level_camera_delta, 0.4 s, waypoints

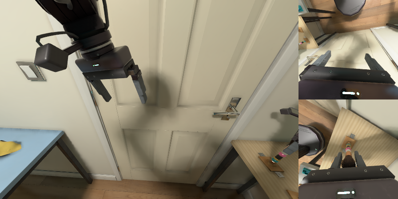R 612 413 252, 0 100 0, 88 0 47, 39. L -71 143 238, 23 96 16, -93 17 32, 110. Base. Camera 549, 0 53 85, 100 0 0

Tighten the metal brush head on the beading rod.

R500500500500500500486 L500500500 B500500500
